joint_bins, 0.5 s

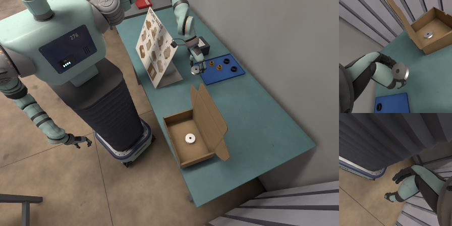R joints -39 12 -6 103 51 -57 -75, 101 -264 611, 4 -29 -96, 36 90 -26, 39, tips 13 13 105, 18 65 106, 4 65 106. L joints 76 106 -94 123 72 -37 57, 423 400 985, 1 0 -100, -100 9 -1, 42, tips 13 -15 104, 18 -72 107, 3 -67 106. Torso joints 287. Base. Camera 744 -124 1589, -35 35 -87, 74 68 -3

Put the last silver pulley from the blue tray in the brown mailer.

128 128 128 127 128 128 128 125 128 128 128 128 128 128 128 128 128 181 98 128 133 188 92 96 86 128 128 128 128 128 128 128 128 128 129 128 128 128
